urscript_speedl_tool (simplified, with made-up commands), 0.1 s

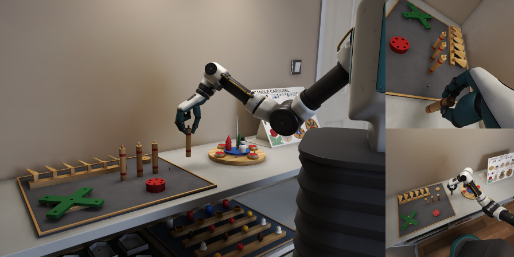R -16 237 1132, -1 100 0, -98 -1 -21, 12, tips 15 32 124, 24 58 125, 6 61 125, -10 42 56, -22 41 52. Base. Camera 1205, 0 20 98, 100 0 0

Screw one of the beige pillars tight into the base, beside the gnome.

speedl(in_tool([-0.017, -0.066, -0.005, 0.04, -0.01, -0.11]), a=5)
rq_move(255)
set_thumb([0.000, 0.000, 0.000])
set_index([0.000, 0.000, 0.000])
set_middle([0.000, 0.000, 0.000])
set_ring([0.000, 0.000, 0.000])
set_little([0.000, 0.000, 0.000])
set_base([0.000, 0.000, 0.00])
